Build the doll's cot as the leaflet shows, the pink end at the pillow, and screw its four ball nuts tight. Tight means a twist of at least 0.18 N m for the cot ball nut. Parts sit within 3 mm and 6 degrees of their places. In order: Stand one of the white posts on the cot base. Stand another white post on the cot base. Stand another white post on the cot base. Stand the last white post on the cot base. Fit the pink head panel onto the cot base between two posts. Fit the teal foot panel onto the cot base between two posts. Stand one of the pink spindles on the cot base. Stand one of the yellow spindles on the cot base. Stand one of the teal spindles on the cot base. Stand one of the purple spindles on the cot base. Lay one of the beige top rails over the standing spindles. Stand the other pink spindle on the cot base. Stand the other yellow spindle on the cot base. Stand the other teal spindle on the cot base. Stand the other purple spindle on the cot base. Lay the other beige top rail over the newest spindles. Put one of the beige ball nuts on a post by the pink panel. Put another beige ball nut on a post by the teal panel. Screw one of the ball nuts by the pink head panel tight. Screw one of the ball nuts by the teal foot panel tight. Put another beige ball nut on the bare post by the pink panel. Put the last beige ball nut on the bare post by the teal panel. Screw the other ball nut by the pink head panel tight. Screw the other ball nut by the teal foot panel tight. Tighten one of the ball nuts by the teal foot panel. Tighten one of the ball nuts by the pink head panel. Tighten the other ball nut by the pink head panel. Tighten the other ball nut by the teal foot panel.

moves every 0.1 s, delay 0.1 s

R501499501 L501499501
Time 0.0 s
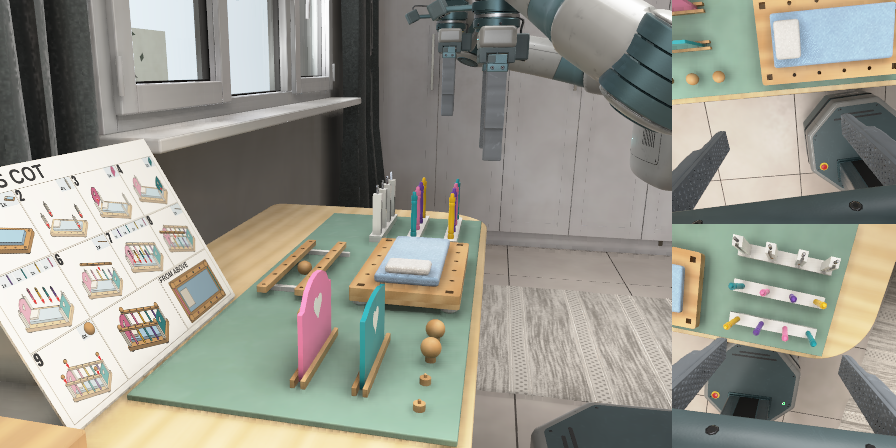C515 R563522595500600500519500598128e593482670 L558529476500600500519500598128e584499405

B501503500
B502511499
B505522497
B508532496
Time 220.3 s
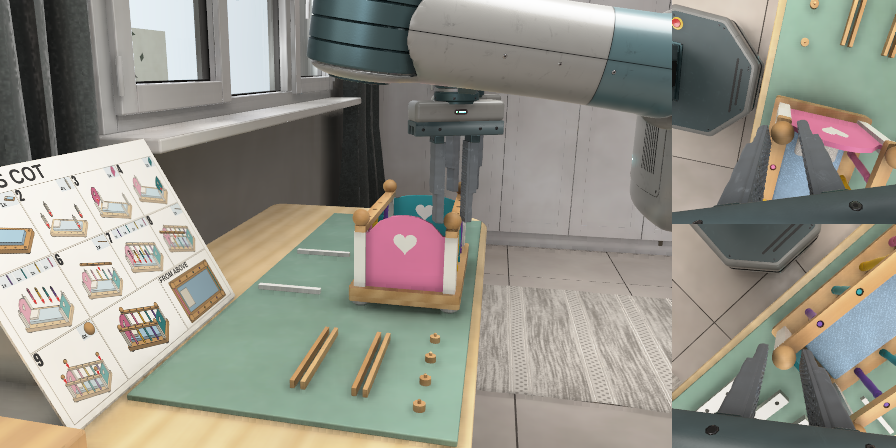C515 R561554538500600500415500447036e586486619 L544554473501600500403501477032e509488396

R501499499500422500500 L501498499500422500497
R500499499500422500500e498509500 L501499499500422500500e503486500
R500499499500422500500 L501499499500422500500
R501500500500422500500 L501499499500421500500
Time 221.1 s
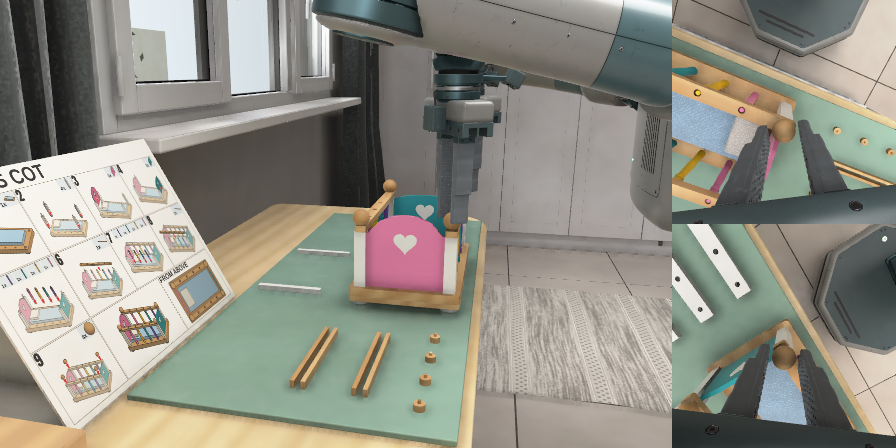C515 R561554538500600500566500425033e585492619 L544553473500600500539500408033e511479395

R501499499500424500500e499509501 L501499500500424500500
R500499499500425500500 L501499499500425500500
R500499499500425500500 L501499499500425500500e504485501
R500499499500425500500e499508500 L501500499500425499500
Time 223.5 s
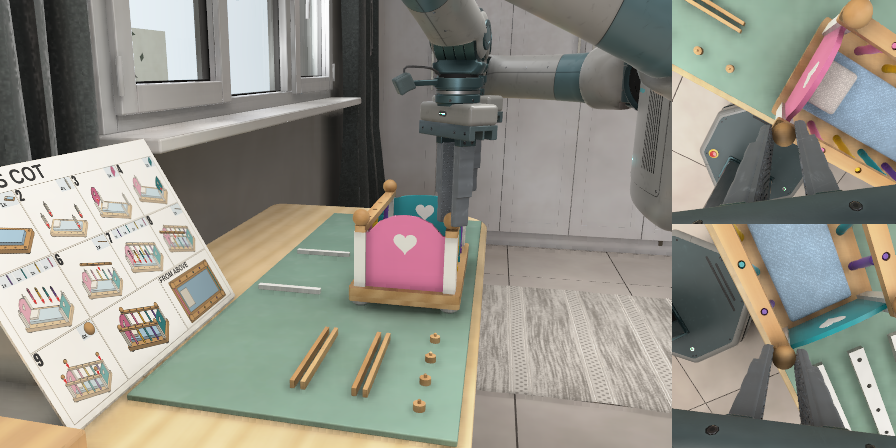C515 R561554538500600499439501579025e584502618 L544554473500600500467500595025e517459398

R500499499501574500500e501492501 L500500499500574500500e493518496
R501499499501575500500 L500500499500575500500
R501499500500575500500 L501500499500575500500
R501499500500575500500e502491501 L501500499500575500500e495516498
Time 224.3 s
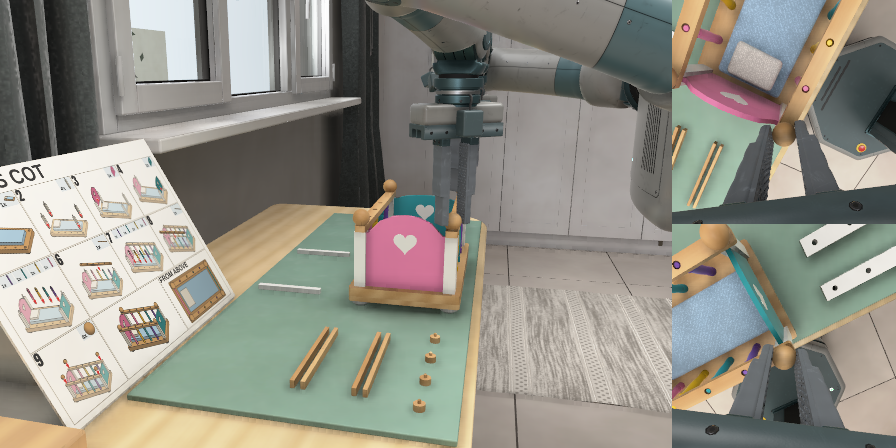C515 R561554538500600500584500555025e585497619 L544555473500600500597500525025e513470396

R501499499500575500500e501491500 L500500499500574501500e496514499
R501499500500575500500 L500500499500575501500
R501499500500575500500 L500500500500575501500
R501499499500575500500e501492500 L500500500500575501500e496513499
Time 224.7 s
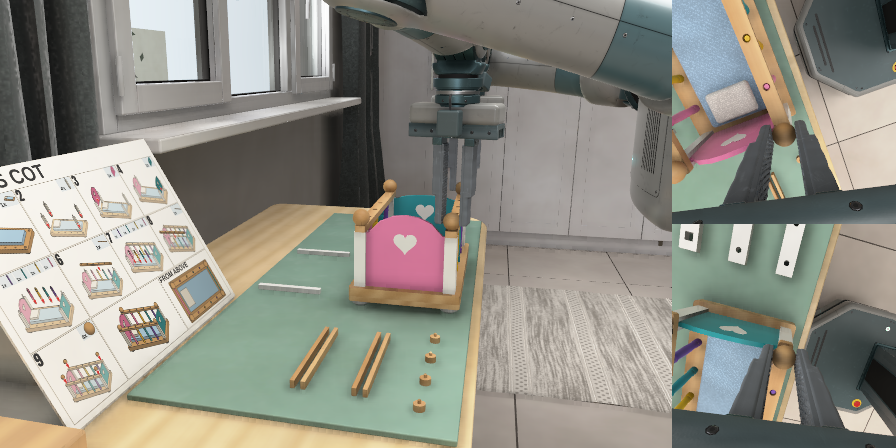C515 R561554538500600500597500475025e585494619 L544555473500600500584500446025e512474396

R501499499500575500500 L500500500501575500500
R501499499500574500500 L500500500501575500500
R501499499500575500500e501492500 L500500499501575500500
R501499499500576500500 L501500500501576501500
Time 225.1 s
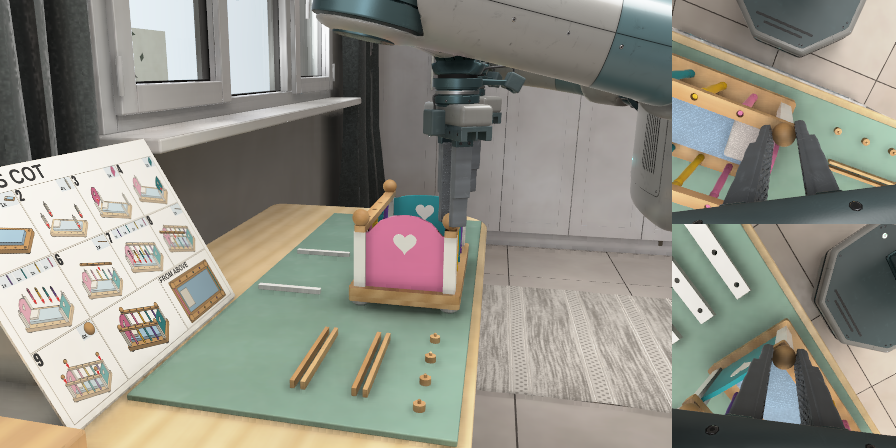C515 R561555538500600500548501412025e585492619 L544555473501600500517500401025e511479396

R501499499500578500500e502490500 L501500500501577501500e497513499
R501499499500578500500 L501500500500578501500
R501499499499579500500 L500500500500579500500
R501499499499579500500e503492501 L500500499500579500500e498514498
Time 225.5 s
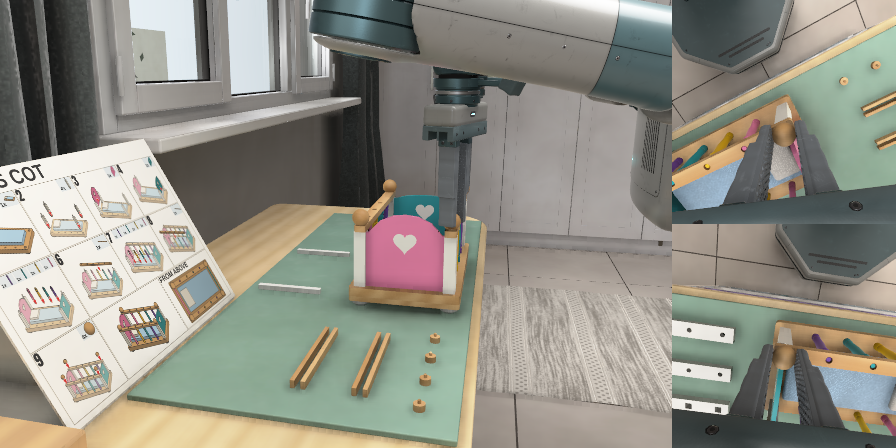C515 R561555538500600501465501406025e586489619 L544555473500600500437500423025e510483396

R501499499500579500500 L500500499500579500500
R500499499500578500500 L501500499501578500500
R500499499500567500500 L501500499500567500500
R500499499500545500500 L501500499500545500500
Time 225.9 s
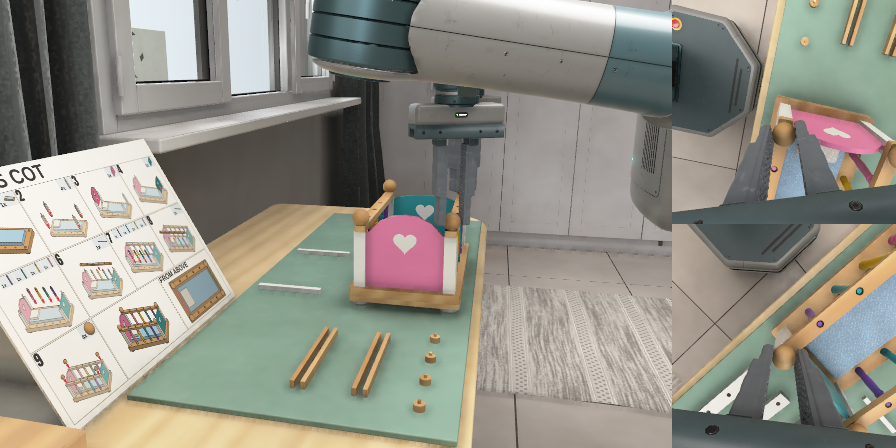C515 R561555538501600500406501466025e586486619 L544555473500600500400500498025e509487396

hold
hold
R501499499
hold
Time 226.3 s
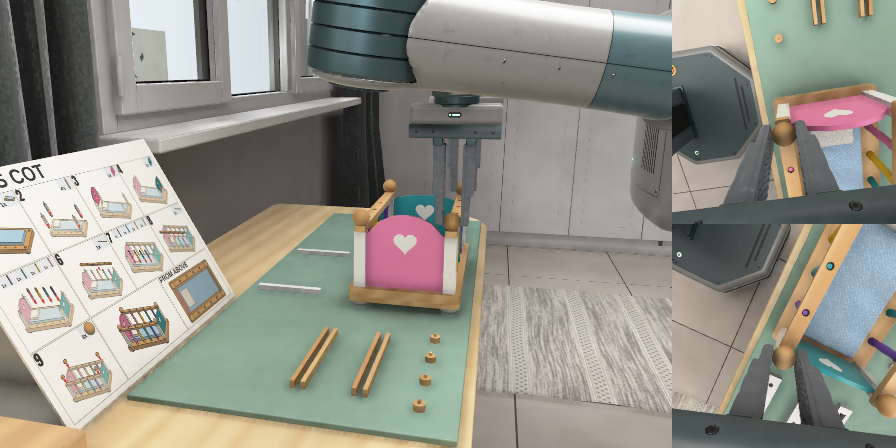C515 R561555538501600500400501494025e586486619 L544555473500600500404501527025e509489396

hold
R501499499500500501514 L501500500500500500515
R501499499500500501506 L501500500500500500506
hold
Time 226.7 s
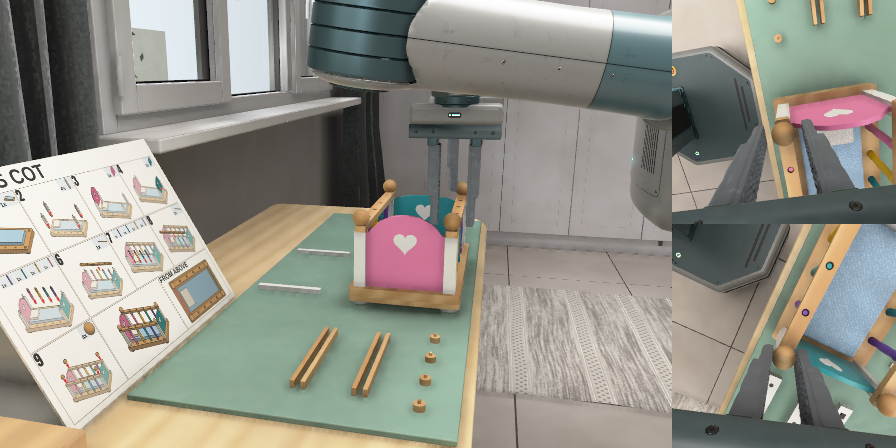C515 R561555538500600500400500495038e586486619 L544555473501600500404501527040e509489396

R501499500500500500500
R501499500500490500500e500499500 L500498499500490500500e502495499
R500499500500468500500 L500496499500468500500
R501499499500447500500 L501495499500447500500
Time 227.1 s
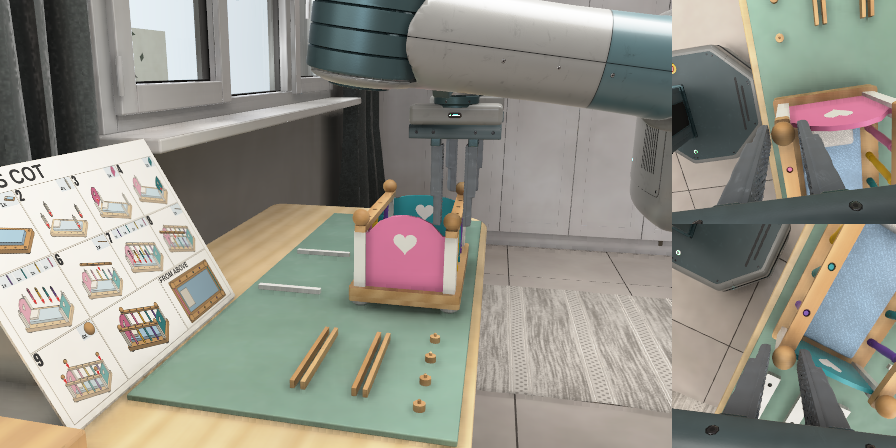C515 R561555538500600500401500489031e587485619 L544555473501600500402501522031e509489396

R501499499500434500505e498507500 L501495499500434500504
R501499499500428500500 L501496499500428500500
R501500499500426500497 L501497499500426500497e503485498
R501500499500425500500 L501498499500426500500
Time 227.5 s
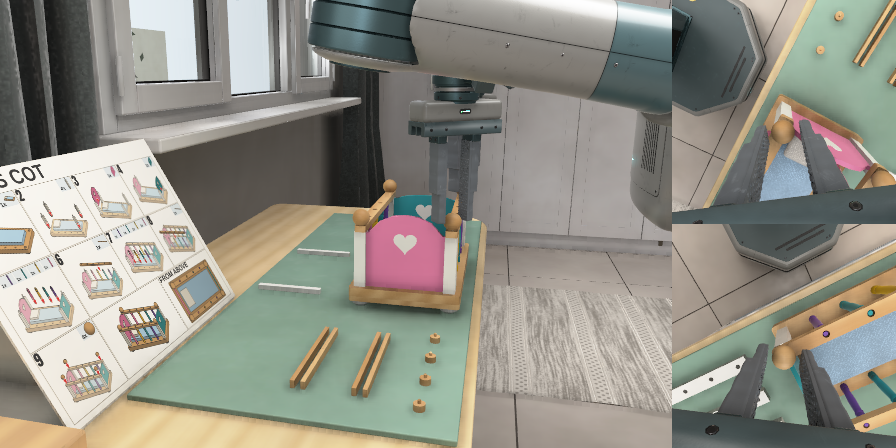C515 R561554538500600500432500427036e586487619 L544553473501600500412501453035e510485396

R500499500500425500500e498507499 L501498500500426500500
R501499500500425500500 L501499500500425500500
R501499499500425500500 L501499500500425500500
R501499499500425500500 L501499499500425500500e503487499
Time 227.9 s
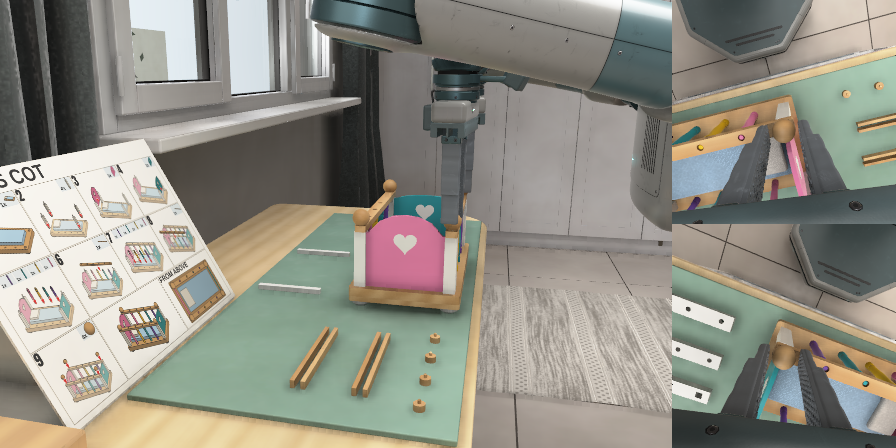C515 R561555538500600500508500400033e586490619 L544553473500600500475500403033e511480395

R501500499500425500500 L501500499500425500500
R500500499500426500500e499507501 L500499499500425500500
R500499500500426500500 L501500500500425500500e504484502
R500499500500425500500 L501499500500425500500
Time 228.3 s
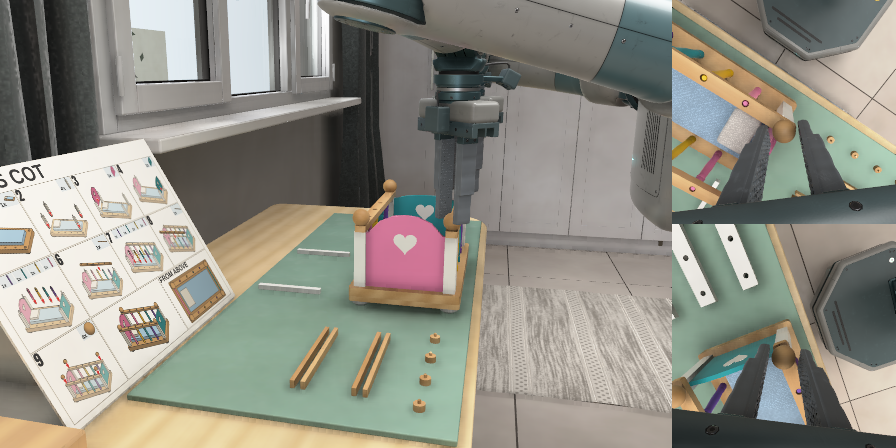C515 R561555538500600500579500438033e585493619 L544553473500600501555500416033e512476395

R501499500500425500500 L501499499500426500500
R501499499500425500500 L501499499500426500500
R501499499500425500500e499509500 L500499499500425499500e505485501
R501499499500425500500 L501499499500425499500
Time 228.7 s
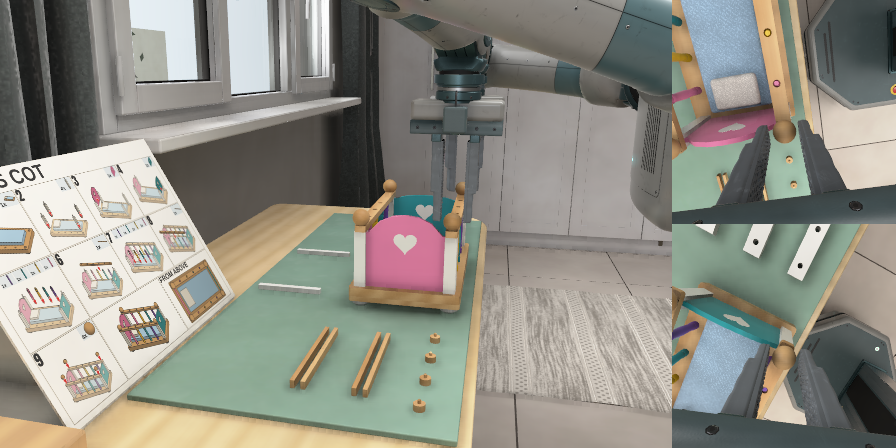C515 R561554538500600500599500517033e585495619 L544553473499600500599501483033e513471396

R501500499500425500500 L500499499500425500500
R501499499500425500500e499508500 L501499499500425500500
R501499499500425500500 L501499500500425500500
R501499500500426500500 L501499500500425500500
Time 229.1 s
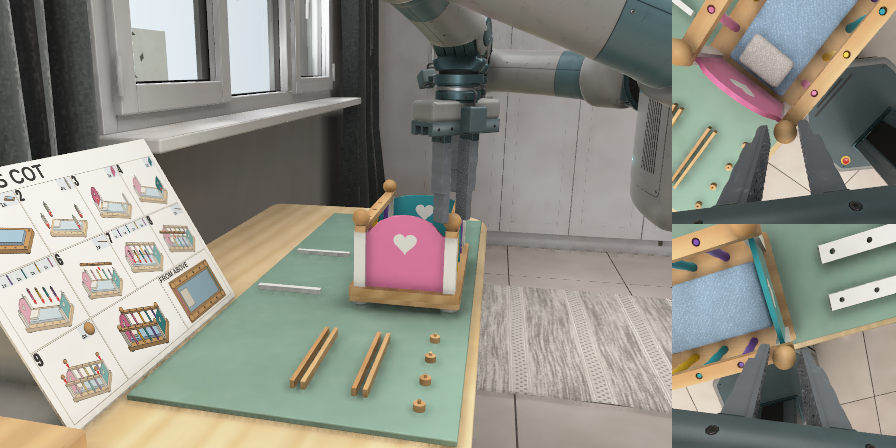C515 R561555538500600500554500584033e584498619 L544553473500600500579500562033e515466396

R501499499500426500500 L501500499500426500500e506484503
R501499499500425500500e498508499 L501501499500426500500
R501500499500425500500 L501502499500425500500
R500499499500425500500 L501503499500425500500
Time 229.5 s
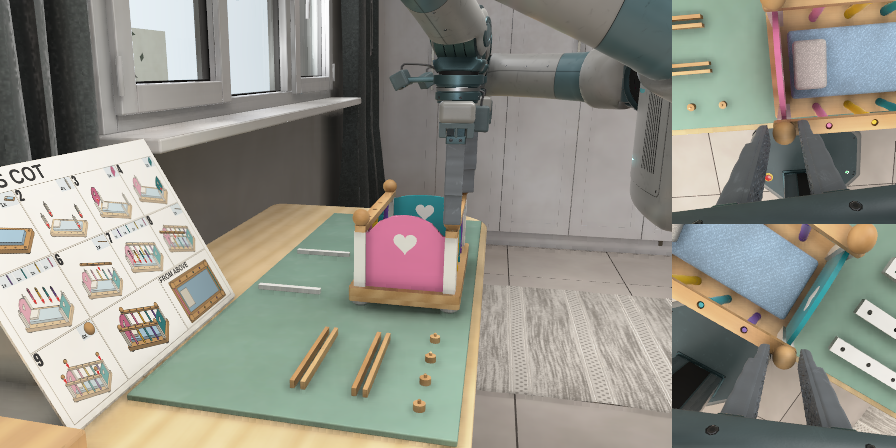C515 R561555538500600499475501597033e584501619 L544554473500600499508501600033e516460398

R500499500501431500500e498507498 L501503500501430500500e503494503
R501499499500450500500 L501502499501451500500e504491502
R501499499500472501467 L501501499501473500467
L501500499500489500500
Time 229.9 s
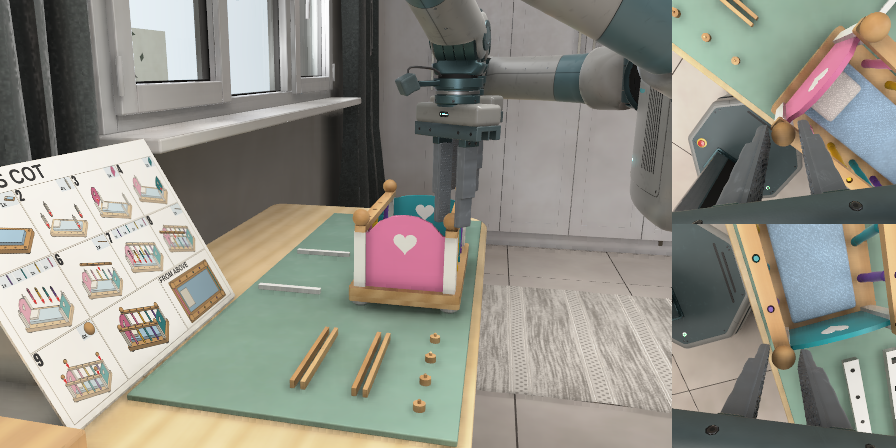C515 R561555538501600499419501558033e584503618 L544555473500600500442500582033e518457399

hold
hold
hold
hold
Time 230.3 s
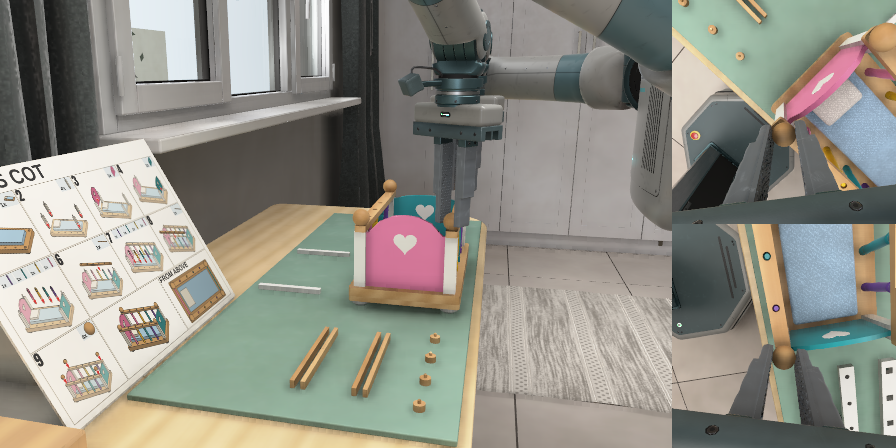C515 R561554538500600499415500553025e584503618 L544555473500600500438500578025e519455399

R501500499500506500500 L501499499500505500500
R501500499500525500500 L501499499500525500500
R501500499500547500500 L501499499500547500500
R501500499500563500500e501494500 L501500499500563500500e493517496
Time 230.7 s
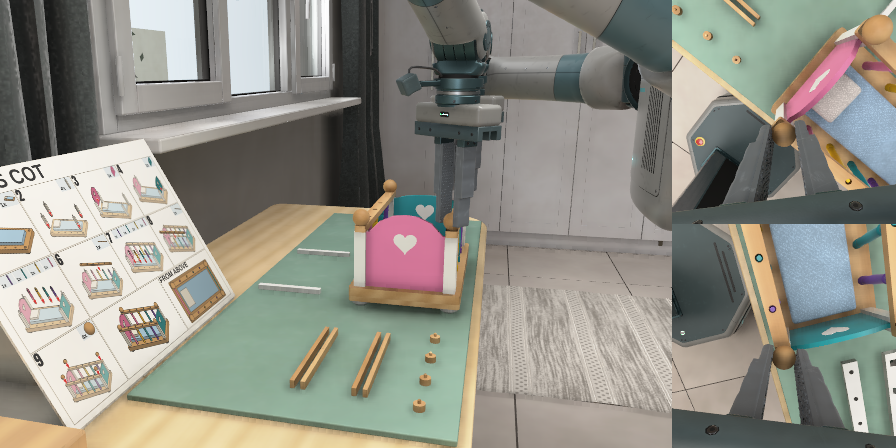C515 R561554538500600499424500565025e584503618 L544555473500600500449500586025e518456399

R501500499500571500500 L500500499500571500500
R501500500500574500500 L501500499500573500500
R501500500500574499500e502493500 L500500499500574500500
R501500500500575499500 L500500499500575500500e495516498
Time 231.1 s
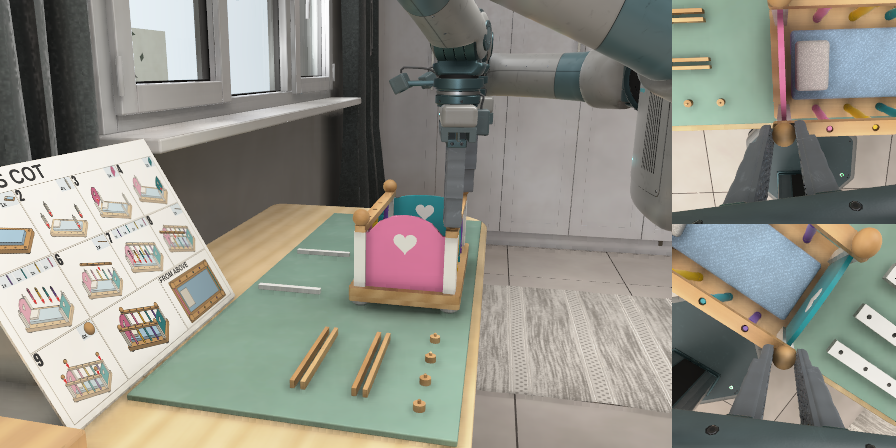C515 R561555538499600500491500600025e584501619 L544555473500600500523500597025e516461397

R501500499500575499500 L500500499500575500500
R501500499500575500500 L501500499500575501500
R501500499500575500500e501492500 L501500499500575501500
R501500500500575500500 L501500499500575501500
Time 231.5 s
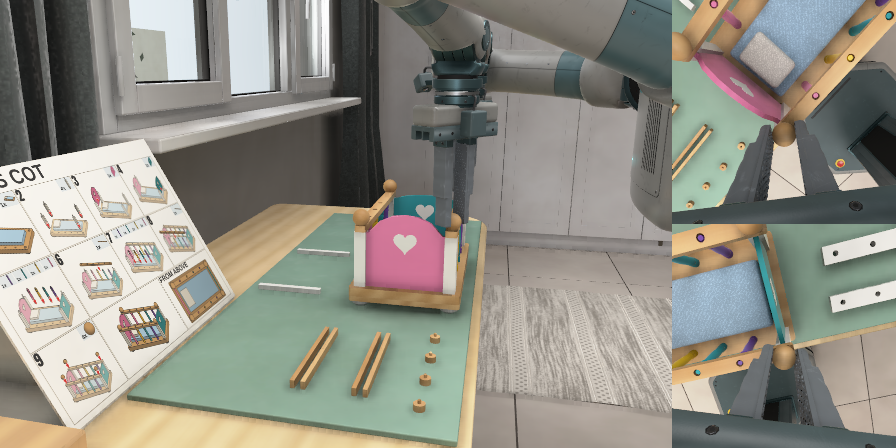C515 R561555538500600500567500574025e584498619 L544555473500600501587499549025e514466396

R501500500500575500500 L500500500500575501500
R501500500500575500500e501493500 L500500500500575501500e496514500
R501500499500575500500 L500500500500575501500
R501500499500575500500 L500500500500575501500
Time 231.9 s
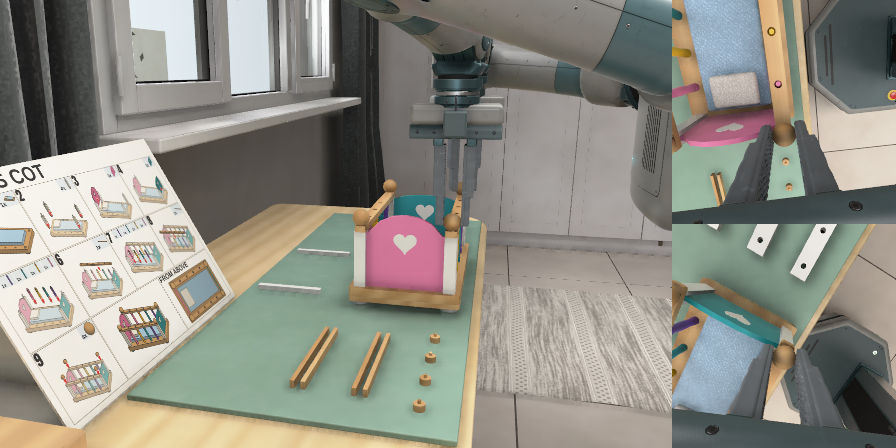C515 R561555538500600500600500501025e585495619 L544555473501600500595499468025e513471396

R501500499500575500500e501492500 L500500499501575501500
R501500499500575500500 L500500499501575501500
R501500499500575500500 L500500499501574501500e497513497
R501500499500574500500 L500500500501574501500
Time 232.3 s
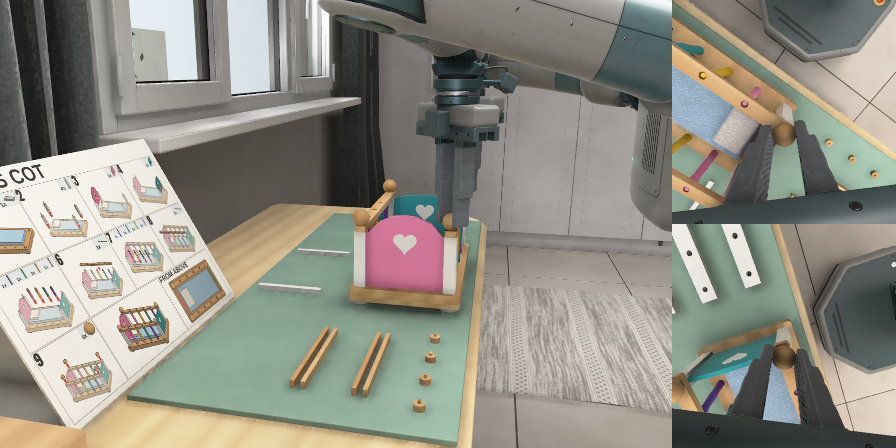C515 R561555538500600500568500426025e585493619 L544555473500600500540500408025e512476396

R501500499500574500500 L500500500500575500500
R500500499500575500500e501491500 L500500500500575500500
R500500499500576500500 L500500500500576500500
R501500499500577500500 L501500500501577500500e498513500
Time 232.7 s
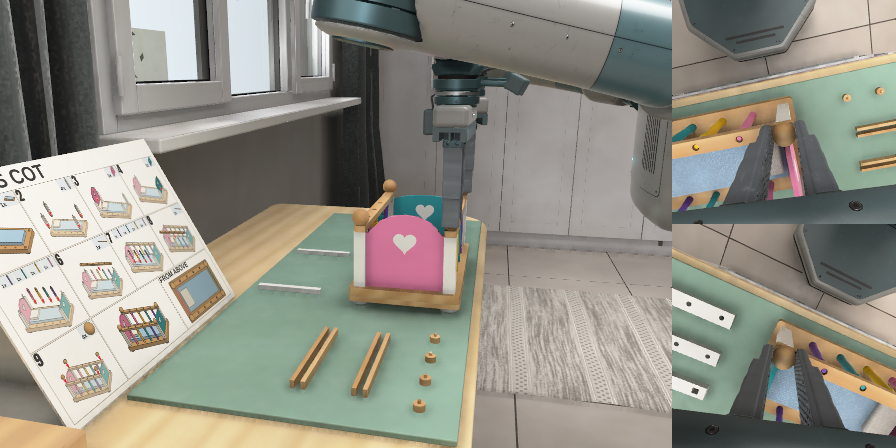C515 R561555538500600501492501400025e585490619 L544555473500600500460500408025e511480396

R501500499500578500500 L501500500501578500500
R501500500500578500500 L501500499501578500500
R501500500500578500500e503492501 L501500499500577500500
R501500500500573500500 L501500499500573500500
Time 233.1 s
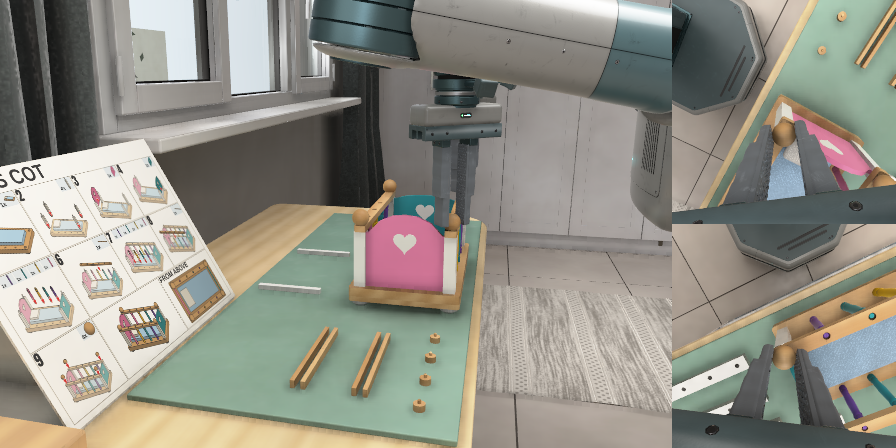C515 R561555538500600500419500441025e586487619 L544555473500600500404500470025e510484396

R501500499500553500500 L501500500500553500500
L501500500500530500500
hold
R501500499500504500500
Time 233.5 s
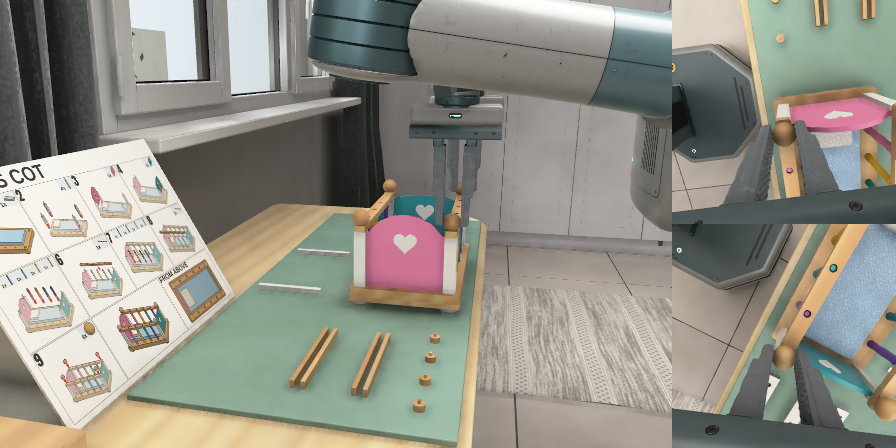C515 R561555538500600500400500492025e587485619 L544555473500600500403500525025e509487396

hold
hold
hold
R501500500500500500515 L501500499500500500514
R501500500500500500506 L501500499500500500506e500499498
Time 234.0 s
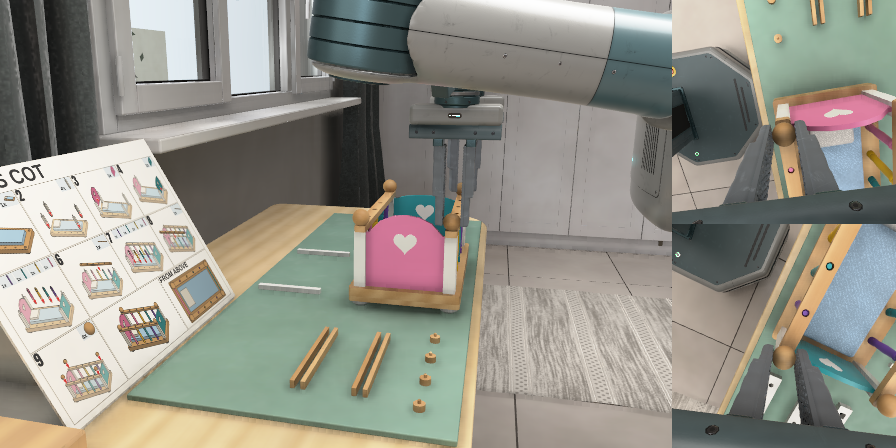C515 R561555538500600500400500495025e586485619 L544555473500600500404500527025e509488396

Le500499498
L501500499
R500499499500496500500 L500499499500496500500
R500499499500476500500 L500497500500477500500
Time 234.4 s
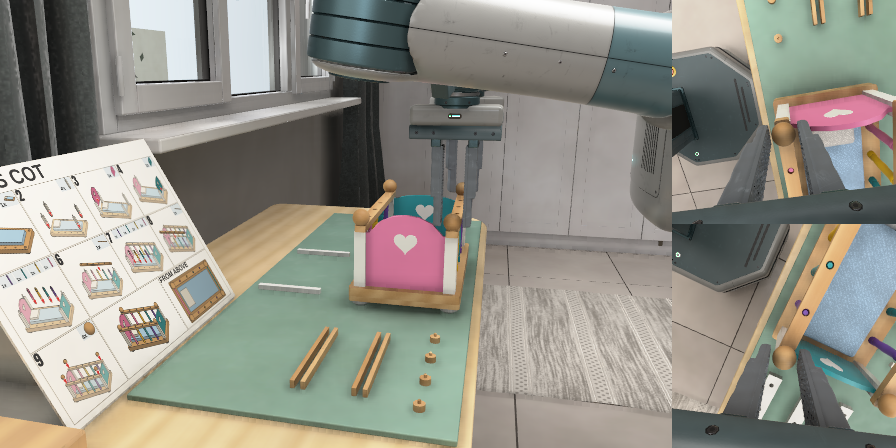C515 R561555538500600500400500495031e587485619 L544555473500600500404500527031e509487396

R500499499500453500500 L501495500500454500500
R501499499500436500505e499507500 L501494500500436500505e502486499
R501499499500428500500 L501495499500427500500e503485497
R501499499500425500497 L501497499500424500497e503484497
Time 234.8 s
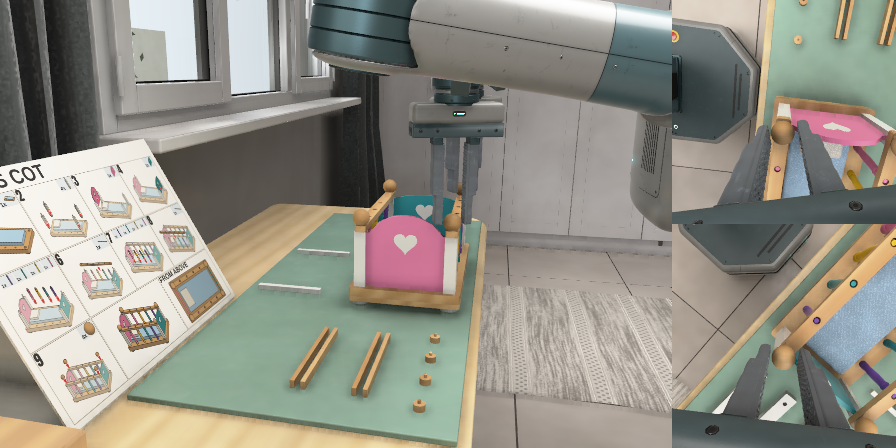C515 R561555538501600500410501457036e586487619 L544554473500600500401500488036e510485396

R501499499500424500500 L501498499500423500500
R501499500500423500500 L501499499500423500500
R501499500500423500500 L501499499500423500500
R501500500500423500500e500509501 L501499499500423500500e504485500
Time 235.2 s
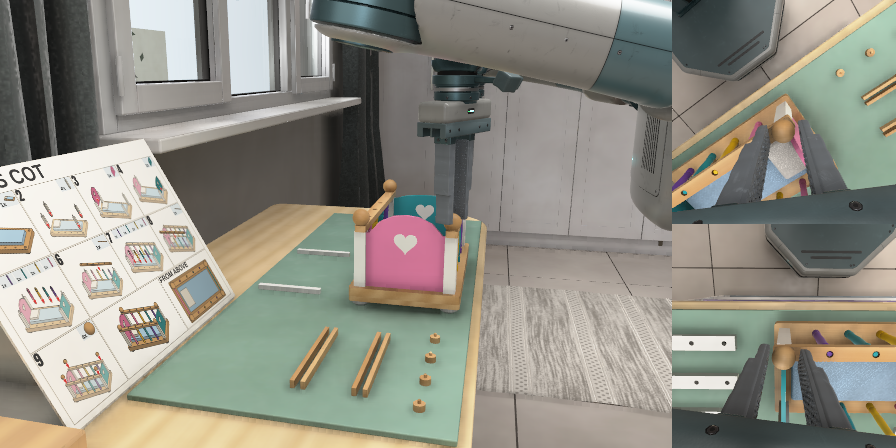C515 R561555538500600500472501404033e585489619 L544553473501600500443500418033e511480395

R500499499499424500500 L501499500500423500500
R501499499499424500500 L501499500500423500500
R501499499500424500500e499509501 L501499500500423500500
R501499499500423500500 L501499499500423500500
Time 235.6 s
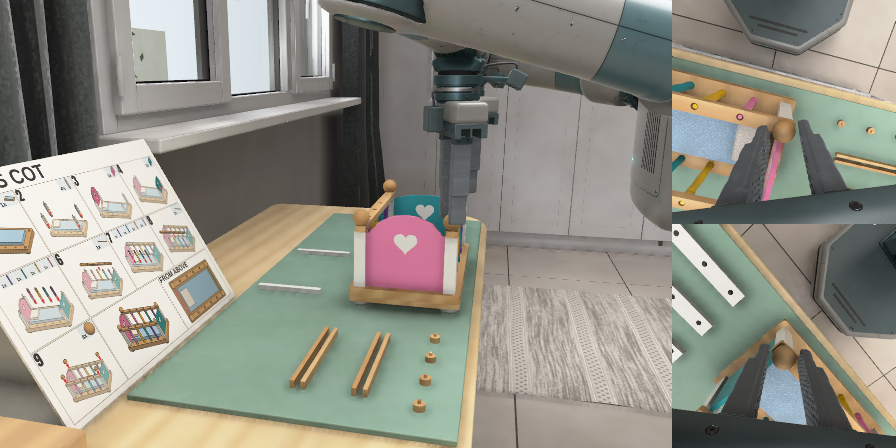C515 R561555538500600500553500415033e585492619 L544553473500600500525500403033e512475395

R501500499500423500500 L501499499500423500500e504486501
R500500499500423500500 L500499499500423500500
R500499499500423500500e499508500 L500500500500423500500e505483502
R501499500500424500500 L501500500500423500500
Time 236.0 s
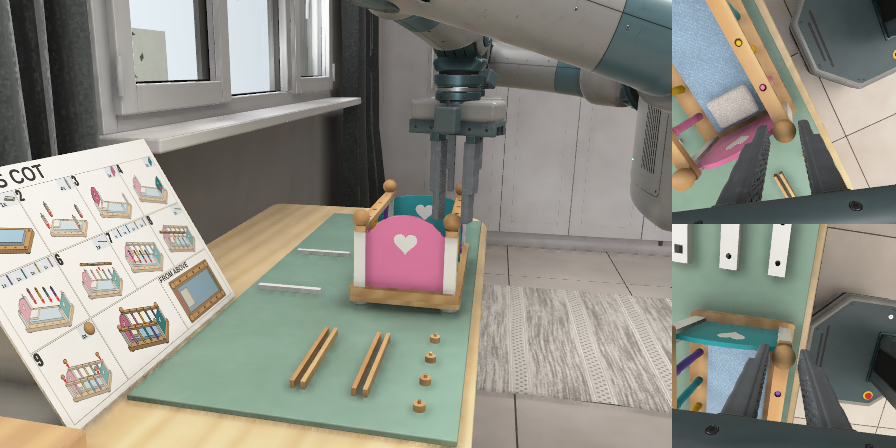C515 R561555538500600500599500485033e585495619 L544553473500600500589500455033e513471395

R501499500500424500500 L501500499500423500500
R501499500500424500500e499508500 L501500499500423499500e505486502
R501499499500423500500 L501501499500423499500
R501499499500423500500 L501503499500423500500
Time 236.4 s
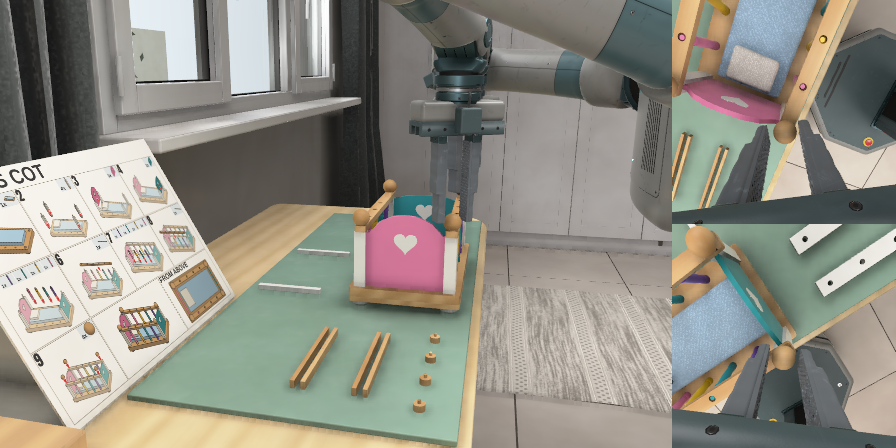C515 R561555538500600500577500564033e585498619 L544554473500600500593500538033e515465396

R501500499500427500500e498507499 L501503499500427500500e505486504
R500499499500447500500 L501503499500447500500
R501499499500470500467 L501501500500470500467
R501499499 L501500499
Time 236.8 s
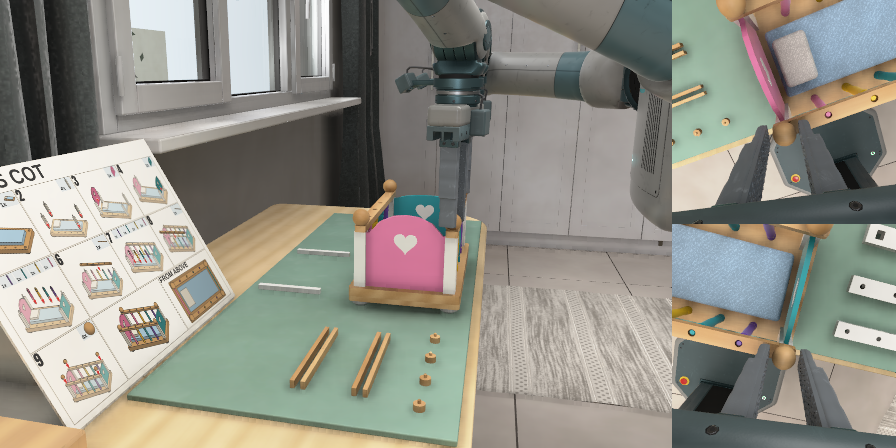C515 R561555538500600500509500600033e584500619 L544555473500600500539500592033e516461398

hold
hold
L501499500501503500500
L501499500501523500500
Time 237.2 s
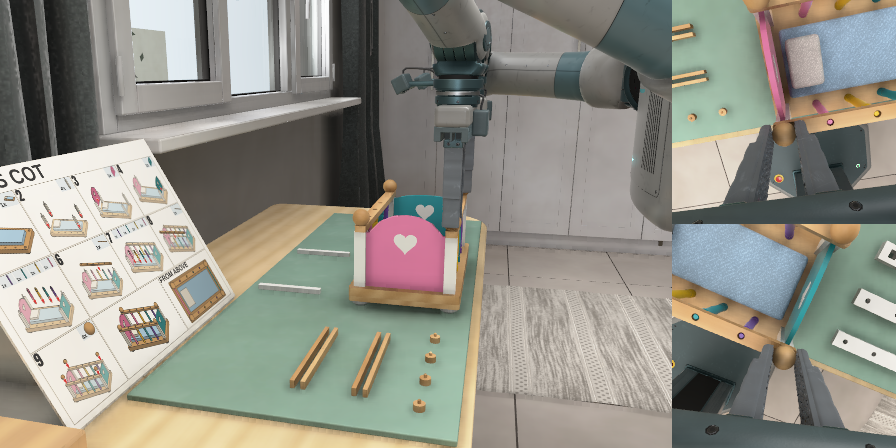C515 R561555538500600500498500600025e584500619 L544555473500600499529501596025e517460398

L501499500500546500500
L501499500500564500500e494515497
L501499500500572500500
L501499499500575500500
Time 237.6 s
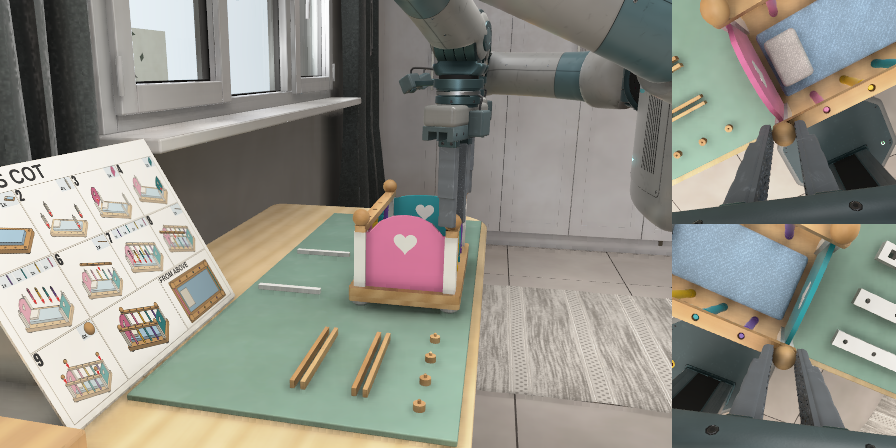C515 R561555538500600500499500600025e584500619 L544555473500600499563501578025e515463398

L501499499500577500500e494518496
L501500499500577500500
L501500499500577500500e495516497
L501500500500577500500
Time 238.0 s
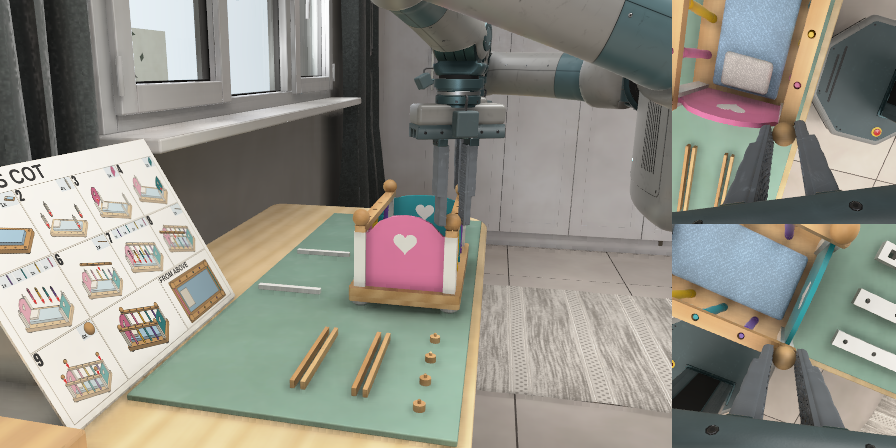C515 R561555538500600500499500600025e584500619 L544555473500600500600500505025e514468396

R501499499500503500500 L501500499500577500500
R501499499500523500500 L500500499500577500500e496516498
R501499499500546500500 L500499499500577500500
R501499499500564500500 L500499499500577500500
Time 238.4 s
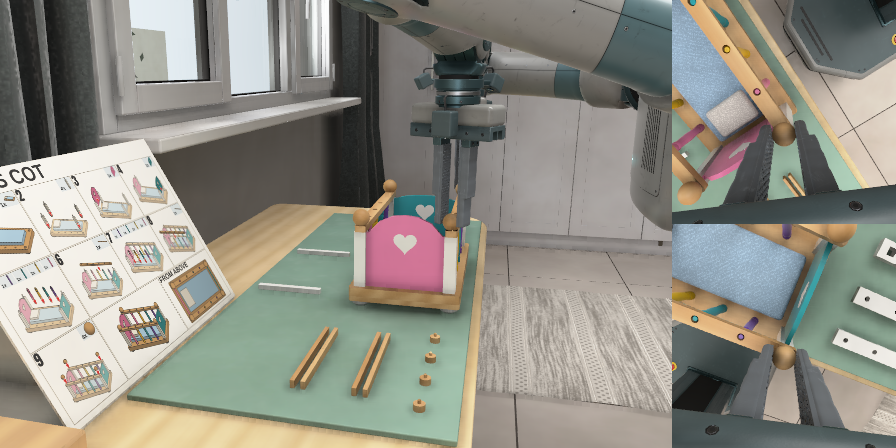C515 R561555538500600500505500600025e584499619 L544555473500600500569500428025e512473396

R501499499500572500500e501493500 L501499499500577500500e497514499
R500499500500575500500 L501499499500577500500
R501499500500576500500 L501499499500577500500
R501499499500576500500e501492500 L501499499500578500500e497514501
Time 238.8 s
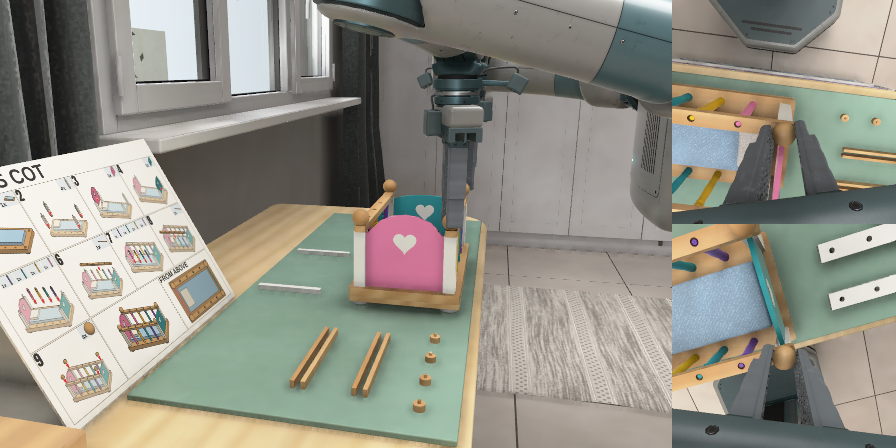C515 R561555538500600500571500571025e585497619 L544555473500600500492500400025e511477395

R501499499501576500500 L501500499500578500500
R501499499501576500500 L501500499501578501500
R501499499500577500500e501492500 L501500499501578500500e498512499
R501499499500577500500 L500500499500578500500
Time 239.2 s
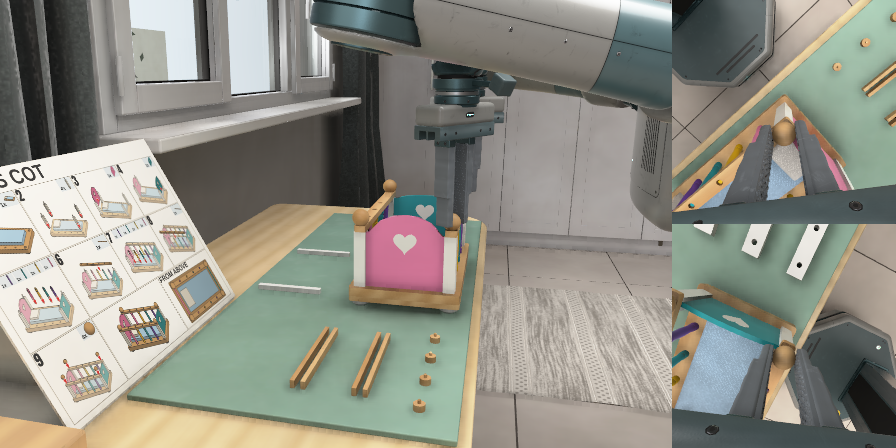C515 R561555538500600500600500494025e585495619 L544555473500600500420500441025e510482396

R501499499500577500500 L500499500500574500500
R501499499500577500500e501493500 L501499500500555500500
R501499499500577500500
R501499499500577500500e502491500
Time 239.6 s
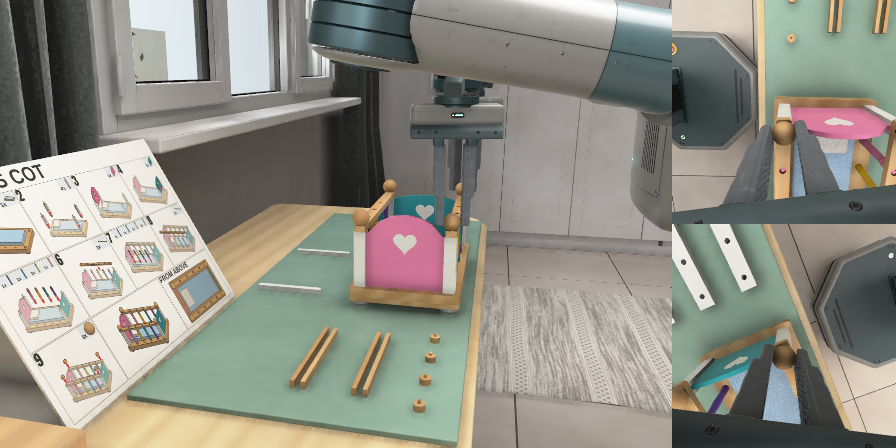C515 R561555538500600500561500421025e585492619 L544555473501600500401501515025e510485396

R501499499500577500500
R500499500500577500500
R500499500500577500500e502491499
R500499500501577500500
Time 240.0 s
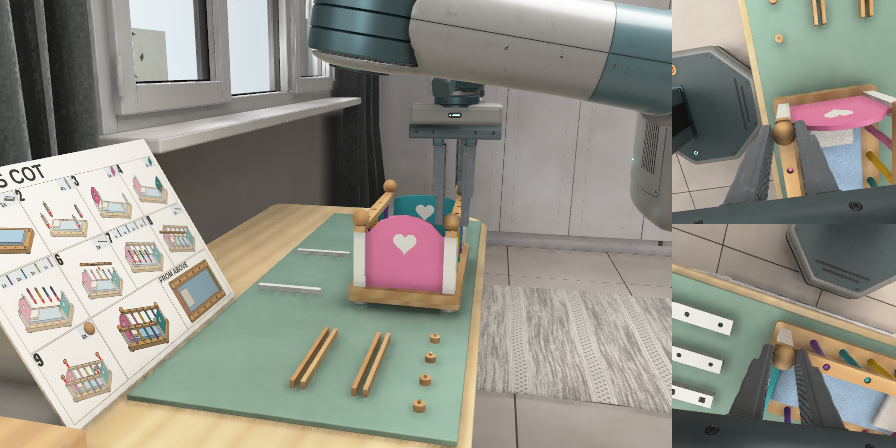C515 R561555538501600500482500402026e586490619 L544555473500600500403500526025e510486396

R501499499501577500500
R501499499501577500500
R501499499500574500500e502492500
R501499499500554500500
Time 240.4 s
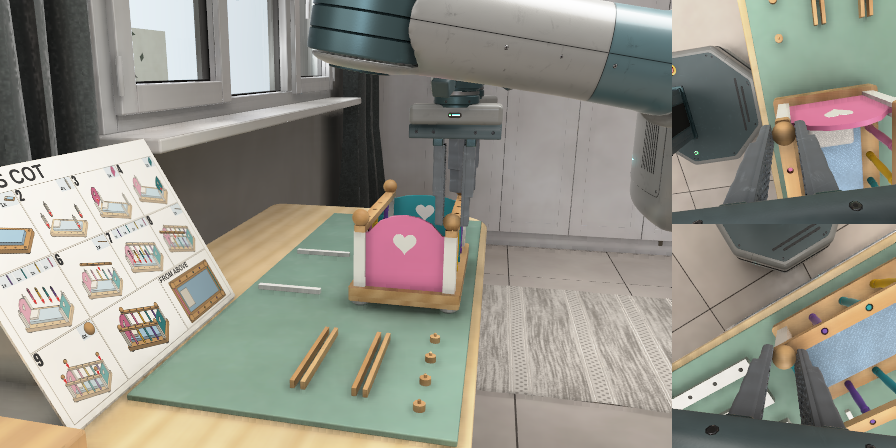C515 R561555538501600500414501448026e586487619 L544555473500600500403500526025e510486396

R501499499500532500500
hold
hold
hold
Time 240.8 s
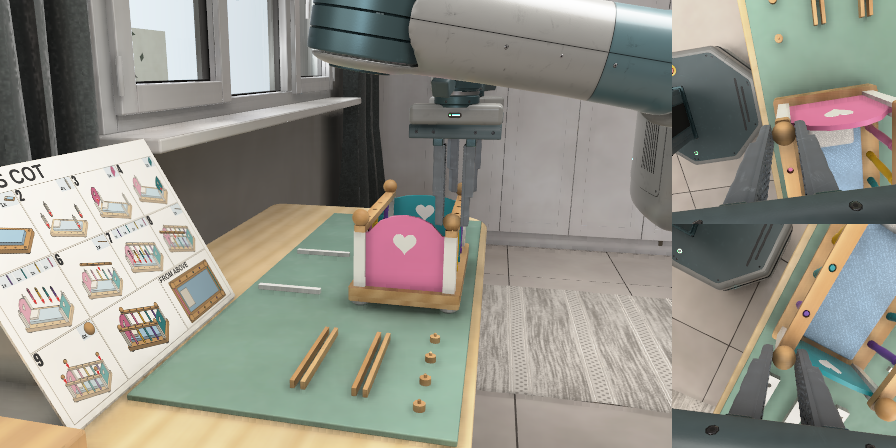C515 R561555538501600500400501492026e587485619 L544555473500600500403500526025e510485396

hold
R501499499500500501514
R501499499500500501506
hold
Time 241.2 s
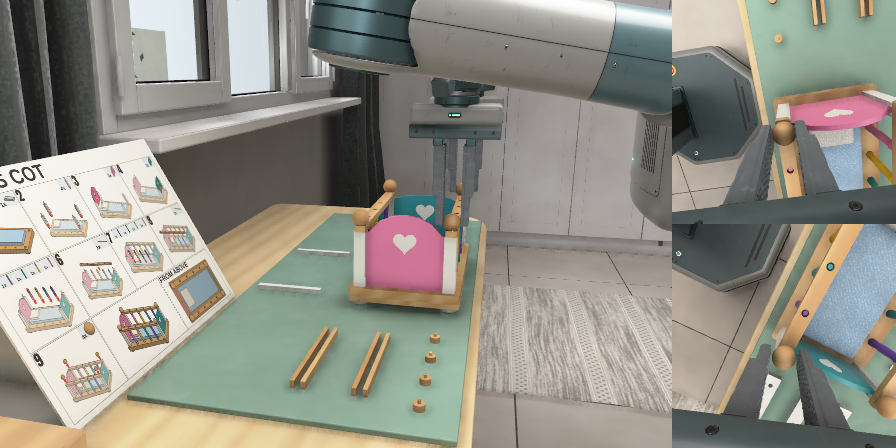C515 R561555538500600500400500493040e587485619 L544555473500600500403500526025e510485396

hold
R500499500500497500500
R500499500500478500500
R501499500500457500500
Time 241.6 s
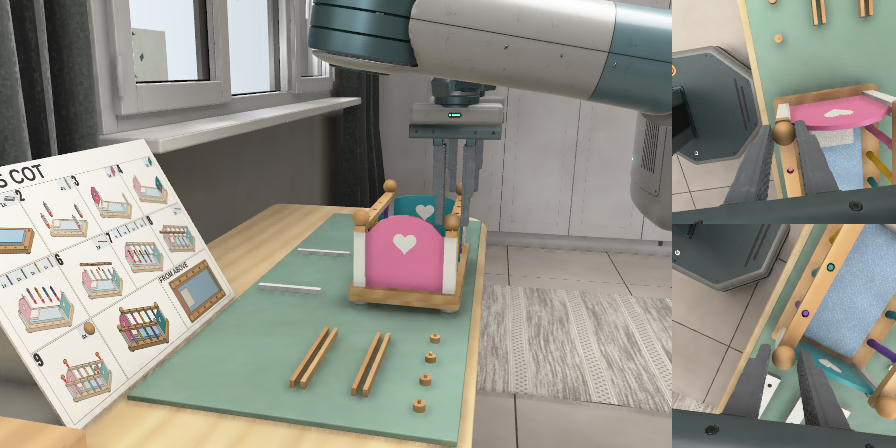C515 R561555538500600500400500491031e587485619 L544555473500600500403500526025e509485396

R501499499500440500505e498508500
R501499499500433500500
R501499499500430500500
R501499499500429500497e498507500
